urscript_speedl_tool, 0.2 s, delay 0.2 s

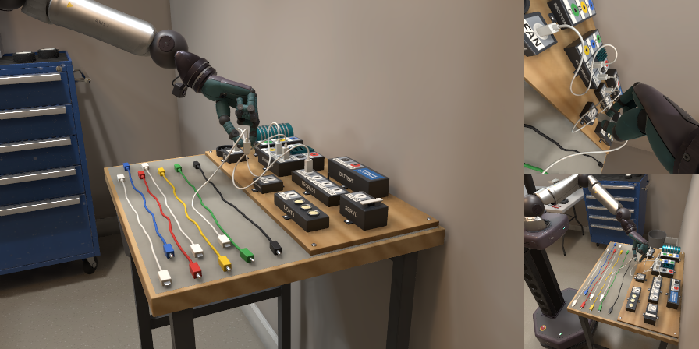R -37 267 940, 24 78 -58, 92 0 39, 1, tips 18 35 125, 16 58 126, 7 45 63, -10 43 56, -22 42 51. Base. Camera 1190, -1 34 94, 100 2 0

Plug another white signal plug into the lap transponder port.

speedl(in_tool([0.011, 0.024, 0.050, 0.00, -0.02, 0.00]), a=5)
rq_move(255)
set_thumb([-0.012, -0.049, 0.025])
set_index([-0.008, 0.043, 0.024])
set_middle([0.000, 0.000, 0.000])
set_ring([0.000, 0.000, 0.000])
set_little([0.000, 0.000, 0.000])
set_base([0.000, 0.000, 0.00])
